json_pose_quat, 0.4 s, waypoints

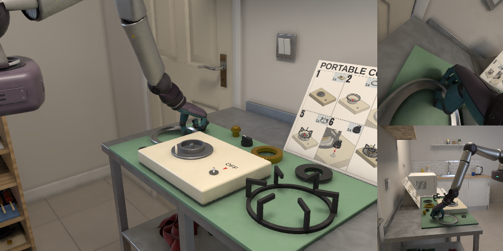R 640 208 872, 3 -1 -100, 99 -12 3, 9, tips 18 29 107, 18 62 108, 6 44 66, -10 40 59, -21 40 53. Base. Camera 81 -839 1337, 43 84 -34, 88 -47 -5
{"arm": {"position": [0.640, 0.208, 0.872], "rotation": [0.013, 0.749, 0.662, 0.010], "gripper": 0.009, "thumb": [0.018, 0.029, 0.107], "index": [0.018, 0.062, 0.108], "middle": [0.006, 0.044, 0.066], "ring": [-0.010, 0.040, 0.059], "little": [-0.021, 0.040, 0.053]}, "base": [0.000, 0.000, 0.000]}

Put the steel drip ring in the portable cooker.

{"arm": {"position": [0.637, 0.208, 0.905], "rotation": [0.081, 0.745, 0.659, 0.069], "gripper": 0.000, "thumb": [0.018, 0.034, 0.104], "index": [0.019, 0.054, 0.104], "middle": [0.006, 0.045, 0.064], "ring": [-0.010, 0.041, 0.057], "little": [-0.021, 0.041, 0.051]}}
